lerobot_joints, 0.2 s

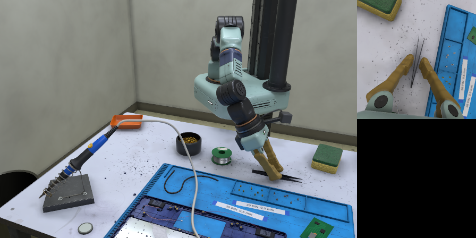R joints -63 55 76 45 47 77, 141 412 17, -38 38 -84, 71 70 0, 15. Torso joints 638. Camera 607 935 486, -34 -83 -44, -92 38 -1
{"j1.pos": -63.0, "j2.pos": 55.4, "j3.pos": 76.4, "j4.pos": 44.9, "j5.pos": 46.8, "j6.pos": 77.1, "grip.pos": 15, "t1.pos": 638.0}

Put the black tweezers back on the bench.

{"j1.pos": -60.5, "j2.pos": 55.6, "j3.pos": 78.4, "j4.pos": 50.3, "j5.pos": 47.6, "j6.pos": 69.6, "grip.pos": 16, "t1.pos": 637.9}
